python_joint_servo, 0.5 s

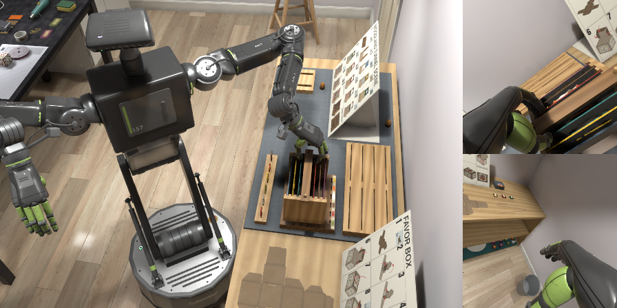R joints 15 114 13 122 104 -70 37, 372 -343 383, 0 0 -100, 100 0 0, 96, tips 15 -12 123, 21 106 124, 4 106 125, -13 107 122, -28 104 102. L joints 54 96 -60 133 53 -85 98, 348 438 166, 1 -5 -100, -57 -82 4, 37, tips 15 -21 124, 24 -72 125, 6 -73 125, -10 -41 62, -22 -40 56. Torso joints 464. Base. Camera 1223 -130 1332, -64 22 -74, 40 92 -7
right.servo_j([0.269, 1.988, 0.223, 2.129, 1.818, -1.219, 0.639])
right.gripper.move(0.096)
right.move_thumb(0.015, -0.012, 0.123)
right.move_index(0.021, 0.106, 0.124)
right.move_middle(0.004, 0.106, 0.125)
right.move_ring(-0.013, 0.107, 0.122)
right.move_little(-0.028, 0.104, 0.102)
left.servo_j([0.945, 1.673, -1.050, 2.325, 0.933, -1.481, 1.705])
left.gripper.move(0.037)
left.move_thumb(0.015, -0.021, 0.124)
left.move_index(0.024, -0.072, 0.125)
left.move_middle(0.006, -0.073, 0.125)
left.move_ring(-0.010, -0.041, 0.062)
left.move_little(-0.022, -0.040, 0.056)
torso.move(0.464)
base.move(0.000, 0.000, 0.000)

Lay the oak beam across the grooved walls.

left.servo_j([0.967, 1.680, -1.018, 2.324, 0.976, -1.508, 1.676])
left.gripper.move(0.038)
left.move_index(0.024, -0.073, 0.125)
left.move_middle(0.006, -0.075, 0.127)
left.move_ring(-0.010, -0.040, 0.065)
left.move_little(-0.021, -0.040, 0.058)
